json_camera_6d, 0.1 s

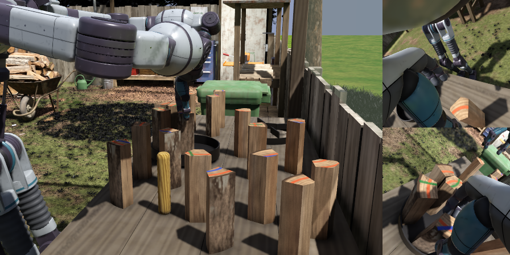R -25 -53 1356, 2 97 25, -16 -24 96, 55, tips 19 20 153, 30 95 155, 5 95 154. L -9 -241 1787, 1 97 26, 77 -17 61, 91, tips 22 -2 153, 30 -113 154, 6 -114 154. Base. Camera 1344, -1 -97 -26
{"right": {"position": [-0.025, -0.053, 1.356], "rotation": [-0.987, 0.057, -0.147, -0.157, -0.240, 0.958], "gripper": 0.055, "thumb": [0.019, 0.020, 0.153], "index": [0.030, 0.095, 0.155], "middle": [0.005, 0.095, 0.154]}, "left": {"position": [-0.009, -0.241, 1.787], "rotation": [-0.633, -0.193, 0.750, 0.774, -0.171, 0.610], "gripper": 0.091, "thumb": [0.022, -0.002, 0.153], "index": [0.030, -0.113, 0.154], "middle": [0.006, -0.114, 0.154]}, "base": [0.000, 0.000, 0.000]}

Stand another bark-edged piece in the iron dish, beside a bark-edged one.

{"right": {"position": [-0.024, -0.075, 1.345], "rotation": [-0.990, 0.057, -0.129, -0.139, -0.239, 0.961], "gripper": 0.071, "thumb": [0.021, 0.011, 0.153], "index": [0.030, 0.105, 0.155], "middle": [0.005, 0.105, 0.154]}, "left": {"position": [-0.010, -0.241, 1.787], "rotation": [-0.633, -0.193, 0.750, 0.774, -0.171, 0.610], "gripper": 0.091, "thumb": [0.022, -0.002, 0.153], "index": [0.030, -0.113, 0.154], "middle": [0.006, -0.114, 0.154]}, "base": [0.000, 0.000, 0.000]}
